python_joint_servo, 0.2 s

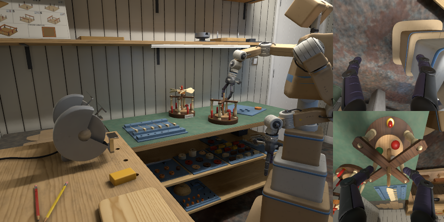R joints 98 18 -109 73 -60 9 10, 516 -150 964, 19 21 -96, -75 67 0, 70, tips 0 -43 146, 0 43 147. L joints -34 -8 0 115 31 -78 55, 130 291 704, 0 0 -100, 0 -100 0, 126, tips 0 75 146, 0 -74 147. Torso joints 557. Base. Camera -5 1439 1263, 53 -81 -24, -84 -55 -1
right.servo_j([1.711, 0.318, -1.899, 1.283, -1.042, 0.151, 0.175])
right.gripper.move(0.070)
right.move_thumb(0.000, -0.043, 0.146)
right.move_index(0.000, 0.043, 0.147)
left.servo_j([-0.592, -0.132, 0.005, 2.001, 0.547, -1.364, 0.954])
left.gripper.move(0.126)
left.move_thumb(0.000, 0.075, 0.146)
left.move_index(0.000, -0.074, 0.147)
torso.move(0.557)
base.move(0.000, 0.000, 0.000)

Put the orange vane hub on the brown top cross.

right.servo_j([1.749, 0.481, -1.867, 1.492, -1.085, 0.099, 0.235])
right.gripper.move(0.069)
right.move_thumb(0.000, -0.044, 0.146)
left.servo_j([-0.592, -0.131, 0.004, 2.001, 0.547, -1.364, 0.955])
